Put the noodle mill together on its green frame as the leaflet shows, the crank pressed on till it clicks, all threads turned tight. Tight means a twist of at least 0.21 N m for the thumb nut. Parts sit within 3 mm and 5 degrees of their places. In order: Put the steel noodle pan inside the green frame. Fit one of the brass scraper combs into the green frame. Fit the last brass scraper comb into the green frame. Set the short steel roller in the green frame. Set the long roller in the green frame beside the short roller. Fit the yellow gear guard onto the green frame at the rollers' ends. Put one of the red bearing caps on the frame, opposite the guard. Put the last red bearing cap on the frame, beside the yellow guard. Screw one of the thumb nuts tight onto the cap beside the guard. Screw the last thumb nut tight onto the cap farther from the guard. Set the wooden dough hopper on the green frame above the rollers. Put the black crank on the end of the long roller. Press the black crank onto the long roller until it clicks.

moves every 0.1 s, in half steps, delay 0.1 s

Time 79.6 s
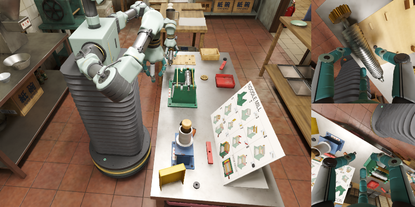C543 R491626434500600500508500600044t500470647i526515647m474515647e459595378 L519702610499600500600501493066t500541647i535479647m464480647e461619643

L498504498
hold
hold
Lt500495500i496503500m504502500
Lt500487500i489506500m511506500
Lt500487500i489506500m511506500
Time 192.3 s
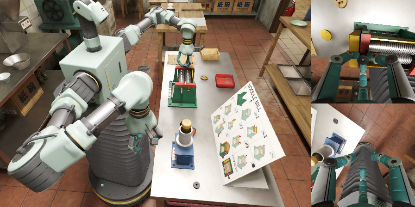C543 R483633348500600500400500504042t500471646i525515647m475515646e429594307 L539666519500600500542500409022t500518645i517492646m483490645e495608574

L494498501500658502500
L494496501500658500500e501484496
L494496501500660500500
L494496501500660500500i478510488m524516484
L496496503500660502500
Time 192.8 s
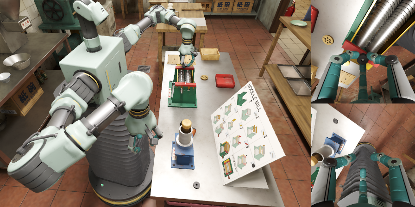C543 R483633348500600500400500504042t500471646i525515647m475515646e429594307 L538666519500600500441500419022t500518645i517491646m483490645e494606574

L496496503500658502500
L496496503502650502500t500485493i483508491m519513489
L496496501500612500500t500495498i494503498m507505497
Lt500501500i501500500m500499500
L498498500500528500500t500502500i502500500m499499500
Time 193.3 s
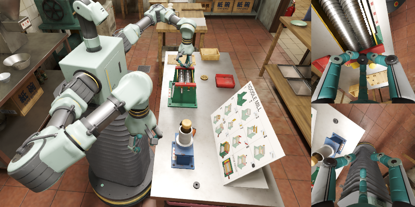C543 R483633348500600500400500504042t500471646i525515647m475515646e429594307 L538666519500600500400500502024t500518645i517490646m482489646e494605574

Lt500503500i503499500m498499500
L498498500t500503500i503499500
Lm499499499
Li502499500
Lt500502501i502499500m498499500
Lt500503501i501499500
Lt500503501i501499500m498499501
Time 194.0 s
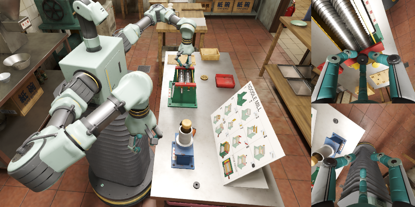C543 R483633348500600500400500504042t500471646i525515647m475515646e429594307 L538666519500600500400500509034t500524646i522488646m479487646e494605574

hold
hold
L498498500500452500500t500501500
L498498500500402500500m499500500e504498497
L498498500500360500500
L498498500500342498500
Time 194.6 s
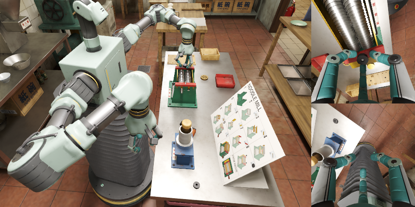C543 R483633348500600500400500504042t500471646i525515647m475515646e429594307 L538666519500600500402500481036t500526646i523487646m478487646e494605574

L498496500500338498500
L498498500500336498500
L498496500500336498500
L498498500500336498500
L498498500500336500500
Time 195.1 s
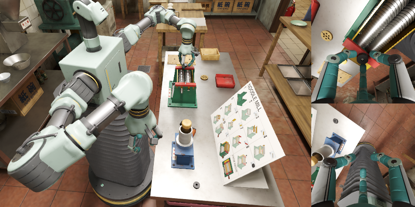C543 R483633348500600500400500504042t500471646i525515647m475515646e429594307 L538666519500600500470500405037t500526646i523487646m477487646e495607574

L498498500500336500500e506506497
L496498501500336500500
L498496500500336498500
L498498500500336498500
L498498500500336498500
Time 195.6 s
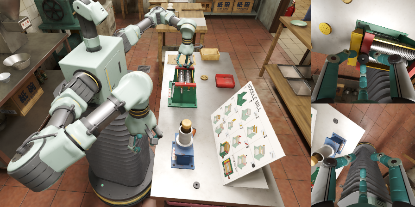C543 R483633348500600500400500504042t500471646i525515647m475515646e429594307 L538666519499600500563501422037t500526646i523487646m477487646e495609574

L498498500500336498500
L498498500500336498500e504502497
L498498500500336500500
L498496500500336500500
L498496500500336500500
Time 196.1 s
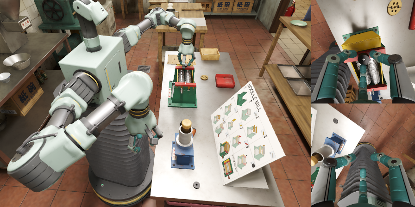C543 R483633348500600500400500504042t500471646i525515647m475515646e429594307 L538666519500600500598500521037t500526646i523487646m477487646e495610574

L498496500500336498500
L498498500500336498500
L496498501500336498500
L496498501500336500500
L498498500500336500500t500496500i497502500m503502500
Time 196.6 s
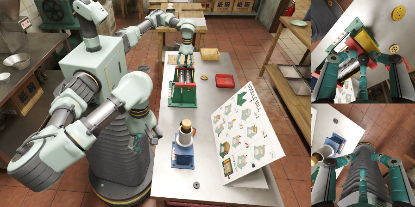C543 R483633348500600500400500504042t500471646i525515647m475515646e429594307 L538666519500600500516500599037t500526646i523487646m477487646e495613574

L498498500500336500500t500495500i496502500m504502500e506508497
L498498500500344498500i496502500
L498498500500384498500t500495500i496502500m504502500
L498498500500440498500i496502500m504502500
L496498501500520500500t500493497i491505496m509505496
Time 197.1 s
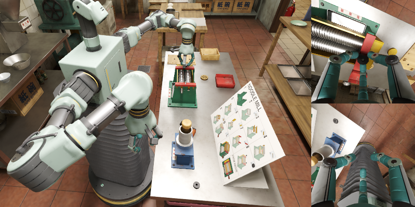C543 R483633348500600500400500504042t500471646i525515647m475515646e429594307 L538666519500600501426500567027t500520647i519490647m481489647e495614574

L498498500500588500500t500487493i482509490m517511490
L498498500500636502500t500483491i477512486m522514486
L498496500500658502500e503484495
L498496500500664502500t500488494i484509491m518510490
L498496498500666500500t500486493i482510489m521511488
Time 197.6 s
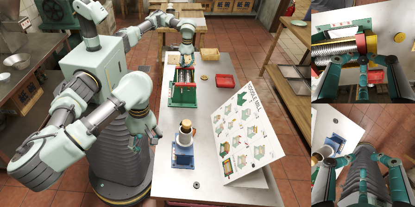C543 R483633348500600500400500504042t500471646i525515647m475515646e429594307 L538666519500600501470499595022t500518645i516491645m482490646e495614574

L498496498500666500500t500484492i479511487m523512486
L498496498500668500500t500482490i477513485m526513484
L496494499500668502500m525513484
L496494499500668502500
L495494497500668502500e502484498
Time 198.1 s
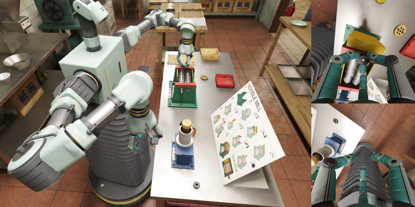C543 R483633348500600500400500504042t500471646i525515647m475515646e429594307 L538666519500600500579500561022t500519645i516492645m482490646e495612574

L495494497500668500500
L495494497500668500500
L493494497500668500500
L493494497500668502500
L493494497500666502500
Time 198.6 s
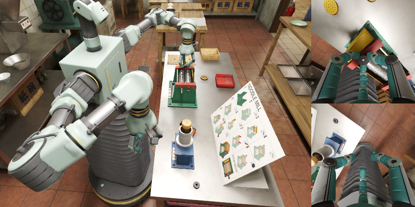C543 R483633348500600500400500504042t500471646i525515647m475515646e429594307 L539666519500600500589500455022t500519645i517492645m483490645e495610574

L494494499500666502500t500481490i476510485m524513485e503484495
L494494499500666502500
L494494499500668500500
L492494499500668500500
L492494499500668500500
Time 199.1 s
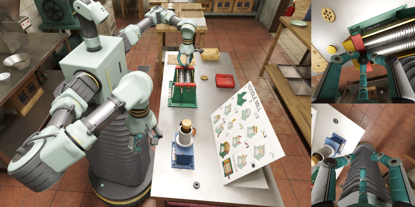C543 R483633348500600500400500504042t500471646i525515647m475515646e429594307 L539667519500600500499500400022t500519645i517492645m483490645e495607574

L492494501500668502500
L494494501502666502500e503482495
L494494501502666502500
L494494501500666500500
L494494503500660500500t500486493i481509489m519511489
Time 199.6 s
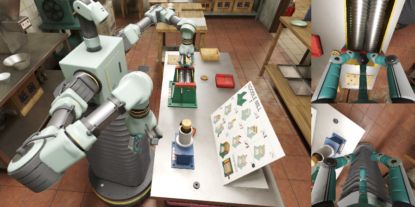C543 R483633348500600500400500504042t500471646i525515647m475515646e429594307 L538667518500600501410500457022t500518645i517491645m483490646e494605574

L496494503500618500500t500496498i493503497m507504497
L496494503500570500500t500501500i501500500m499500500
Lt500503500i502500500m498499500
Lt500503500i502499500m498499500
Lt500503500i502499500m498499500
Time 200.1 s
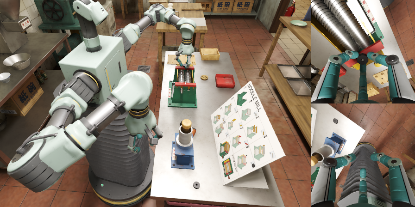C543 R483633348500600500400500504042t500471646i525515647m475515646e429594307 L538666519500600500402500518027t500520646i519490646m481489646e494604574

Li502499499
hold
Lt500502500i502499500
Lt500503501i502499501m499499500
Li501498501
Lt500502501m499499500
Li501499500m499500500
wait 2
L498496500500450500500
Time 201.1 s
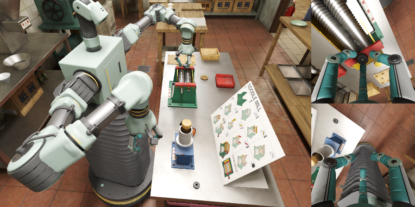C543 R483633348500600500400500504042t500471646i525515647m475515646e429594307 L538666519500600500402500518036t500526647i523487646m478487646e494604574

L498496500500400500500
L498498500500358500500
L498498500500340500500e506506497
L498498500500336498500
L498498500500334498500
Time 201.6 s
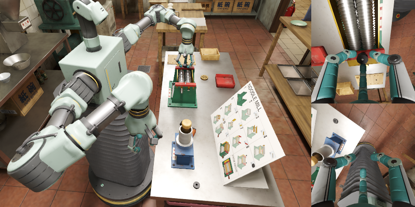C543 R483633348500600500400500504042t500471646i525515647m475515646e429594307 L538666519500600500408500460036t500526647i523487646m478487646e494606574

L498496500500334498500
L498498500500334500500
L498496500500332500500e507504495
L498498500500332500500
L498498500500332498500
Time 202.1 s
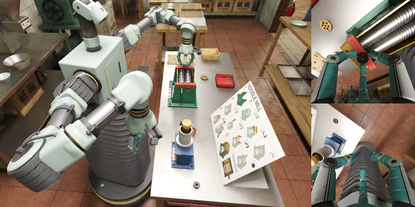C543 R483633348500600500400500504042t500471646i525515647m475515646e429594307 L538666519500600500484500401037t500526647i523487646m478487646e495608574

L496498501500334498500
L496498501500334498500
L498496498500334498500
L498498500500332500500
L498498500500332500500e507504495
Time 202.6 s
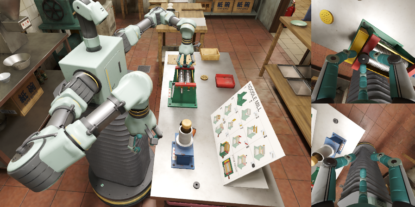C543 R483633348500600500400500504042t500471646i525515647m475515646e429594307 L538666519500600500588500452037t500526647i523487646m478487646e495610574

L498498500500332500500
L498496500500334498500
L498498498500334498500
L496498501500334498500
L498498500500332500500
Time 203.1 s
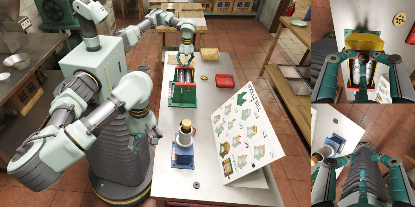C543 R483633348500600500400500504042t500471646i525515647m475515646e429594307 L538666519500600500582500558037t500526647i523487646m478487646e495611574

L498498500500332500500
L498498500500332500500e504504497
L498498500500334498500t500496500i497502500m503502500
L498496500500334498500t500495500i496502500m504502500
L498496500500342498500t500495500m504502500
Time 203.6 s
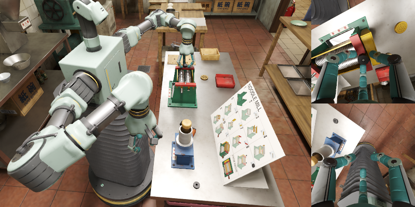C543 R483633348500600500400500504042t500471646i525515647m475515646e429594307 L538666519500600500484499599035t500525647i523487646m478487646e495613574

L498498500500382500500t500496500i496502500m504502500
L498498500500438500500t500497500i496502500
L498498500500520500500t500496498i495502498m505504497
L496498501500590500500t500490495i488507494m512509493
L496498501500636500500t500485492i482510489m518512489
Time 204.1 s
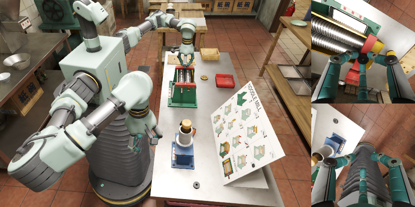C543 R483633348500600500400500504042t500471646i525515647m475515646e429594307 L538666519500600501424499565026t500520647i519490647m482488647e496614574

L496496501500658500500t500486493i484511490
L498496500500664502500t500487494i485510491m518510490e500484500
L498496500500666502500
L498496498500666502500t500485493i483511490m521511488
L498496498500668500500t500483491i481513488m523513486
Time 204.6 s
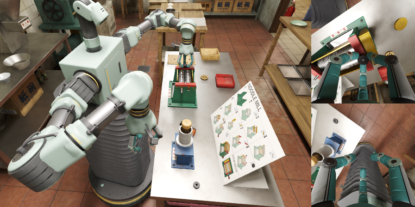C543 R483633348500600500400500504042t500471646i525515647m475515646e429594307 L538666519500600500514500599023t500518646i516490645m482490646e495613574

L496494499500668500500t500481490i478514486m525514485
L496494499500668500500
L496494499500668502500
L496494499500668502500e503482495
L496494499500668502500
